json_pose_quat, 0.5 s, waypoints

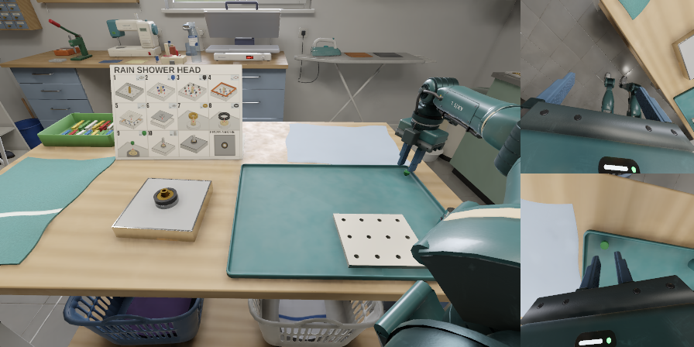R 344 -730 50, 1 0 -100, -98 21 0, 26. L 481 244 253, 0 0 -100, 0 -100 0, 110. Base. Head -35 36. Camera 101 -50 440, 67 -46 -59, -57 -82 0
{"right": {"position": [0.344, -0.730, 0.050], "rotation": [0.003, -0.628, 0.779, 0.000], "gripper": 0.026}, "left": {"position": [0.481, 0.244, 0.253], "rotation": [0.000, -1.000, -0.001, 0.000], "gripper": 0.110}, "base": [0.000, 0.000, 0.000], "head": [-0.602, 0.626]}

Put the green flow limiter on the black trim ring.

{"right": {"position": [0.342, -0.742, 0.039], "rotation": [0.004, -0.533, 0.846, 0.000]}, "left": {"position": [0.480, 0.244, 0.253]}}
